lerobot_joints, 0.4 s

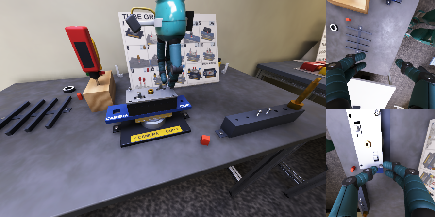R joints 88 31 -69 85 85 -93 57, 466 -18 117, -2 -3 -100, 97 25 -2, 14, tips 0 -15 146, 12 13 145, -12 18 146. L joints 125 99 -101 124 -66 89 -106, 332 328 277, 0 0 -100, -88 -47 0, 66, tips 0 42 142, 12 -41 143, -12 -41 142. Torso joints 484. Base. Head 0 38. Camera 195 0 233, 79 0 -61, 0 -100 0
{"right_j1.pos": 88.3, "right_j2.pos": 30.7, "right_j3.pos": -69.3, "right_j4.pos": 84.9, "right_j5.pos": 85.0, "right_j6.pos": -93.3, "right_j7.pos": 57.0, "right_grip.pos": 11, "right_thumb_x.pos": 0.0, "right_thumb_y.pos": -15.1, "right_thumb_z.pos": 145.6, "right_index_x.pos": 11.5, "right_index_y.pos": 13.1, "right_index_z.pos": 145.1, "right_middle_x.pos": -11.5, "right_middle_y.pos": 18.1, "right_middle_z.pos": 146.4, "left_j1.pos": 124.7, "left_j2.pos": 99.3, "left_j3.pos": -101.2, "left_j4.pos": 123.8, "left_j5.pos": -65.8, "left_j6.pos": 88.7, "left_j7.pos": -106.2, "left_grip.pos": 52, "left_thumb_x.pos": 0.0, "left_thumb_y.pos": 41.9, "left_thumb_z.pos": 141.8, "left_index_x.pos": 11.5, "left_index_y.pos": -40.7, "left_index_z.pos": 142.5, "left_middle_x.pos": -11.5, "left_middle_y.pos": -40.7, "left_middle_z.pos": 142.3, "t1.pos": 483.9, "forward.pos": 0.0, "left.pos": 0.0, "turn_left.pos": 0.0, "pan.pos": -0.1, "tilt.pos": 37.8}

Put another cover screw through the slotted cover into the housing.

{"right_j1.pos": 89.3, "right_j2.pos": 33.3, "right_j3.pos": -67.7, "right_j4.pos": 87.4, "right_j5.pos": 86.7, "right_j6.pos": -95.3, "right_j7.pos": 56.6, "right_grip.pos": 13, "right_thumb_x.pos": 0.0, "right_thumb_y.pos": -17.0, "right_thumb_z.pos": 145.5, "right_index_x.pos": 11.5, "right_index_y.pos": 15.2, "right_index_z.pos": 146.1, "right_middle_x.pos": -11.5, "right_middle_y.pos": 16.6, "right_middle_z.pos": 146.3, "left_j1.pos": 124.7, "left_j2.pos": 99.2, "left_j3.pos": -101.2, "left_j4.pos": 123.9, "left_j5.pos": -65.8, "left_j6.pos": 88.7, "left_j7.pos": -106.1, "left_grip.pos": 52, "left_thumb_x.pos": 0.0, "left_thumb_y.pos": 41.3, "left_thumb_z.pos": 141.1, "left_index_x.pos": 11.5, "left_index_y.pos": -40.2, "left_index_z.pos": 142.5, "left_middle_x.pos": -11.5, "left_middle_y.pos": -41.3, "left_middle_z.pos": 143.1, "t1.pos": 483.9, "forward.pos": 0.2, "left.pos": -0.2, "turn_left.pos": 0.0, "pan.pos": -0.1, "tilt.pos": 37.8}
